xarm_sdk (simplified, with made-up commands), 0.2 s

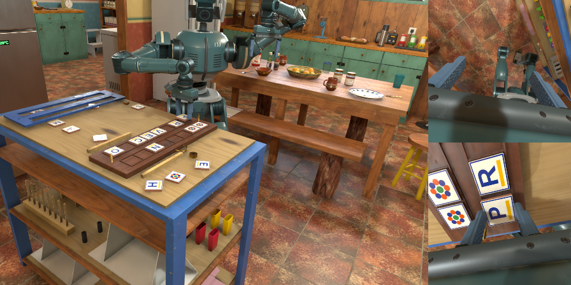R 473 -146 66, 0 0 -100, -71 -71 0, 49. L 349 228 310, 0 0 -100, 0 -100 0, 110. Base. Camera 1742 -310 557, -88 21 -43, 20 98 7
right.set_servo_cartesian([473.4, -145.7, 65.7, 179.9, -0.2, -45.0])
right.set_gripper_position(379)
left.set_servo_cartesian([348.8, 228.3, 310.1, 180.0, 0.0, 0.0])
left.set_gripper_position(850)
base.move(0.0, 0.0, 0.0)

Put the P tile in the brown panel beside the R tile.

right.set_servo_cartesian([473.4, -145.7, 59.8, 180.3, -0.1, -45.0])
right.set_gripper_position(309)
base.move(0.2, 0.1, 0.0)
